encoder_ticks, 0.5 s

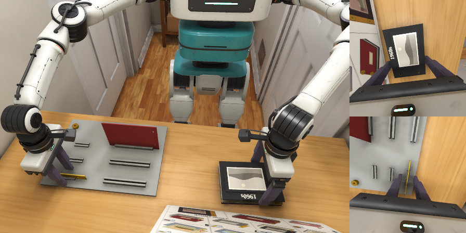R joints 90 39 -114 40 109 -75 -90, 595 -445 31, 0 0 -100, 100 -3 0, 40. L joints 100 15 -124 64 -66 67 134, 573 132 41, 0 -1 -100, -100 -4 0, 119. Torso joints 374. Base. Camera 902 -75 686, -65 -7 -76, -8 100 -2
3075,2486,748,2503,3289,1195,1029,40,3185,2219,638,2780,1298,2806,3571,119,374,0,0,2048

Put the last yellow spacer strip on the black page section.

3074,2487,749,2503,3288,1196,1029,40,3174,2213,636,2769,1296,2804,3570,111,374,0,0,2048
